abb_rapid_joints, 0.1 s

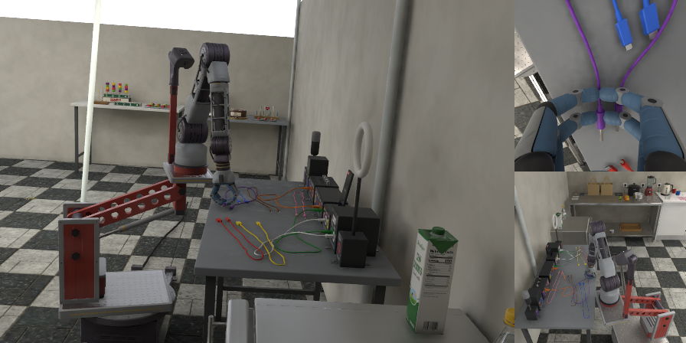R joints 80 29 138 37 10 -88, 386 -374 813, 12 -6 -99, 88 -46 13, 0, tips 18 -8 132, 18 6 132, -18 12 131, -18 -12 131. Torso joints 389. Base. Camera -95 -2401 1420, 28 94 -21, 96 -27 7
MoveAbsJ [79.6,29.1,137.8,36.6,10.4,-88.0], vmax, fine, tool0;
g_MoveTo 0.0;
Set_thumb [18.3,-7.8,132.1];
Set_index [18.4,6.2,132.1];
Set_middle [-18.4,11.9,130.6];
Set_ring [-18.4,-12.2,130.9];
Set_torso [388.6];
Set_base [0.0,0.0,0.0];

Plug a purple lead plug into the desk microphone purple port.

MoveAbsJ [78.4,25.5,137.0,26.3,14.5,-79.7], vmax, fine, tool0;
Set_thumb [18.3,2.2,125.1];
Set_index [18.4,-8.8,122.1];
Set_middle [-18.4,-0.1,123.6];
Set_ring [-18.4,0.8,123.9];
Set_base [-0.1,-0.1,0.0];
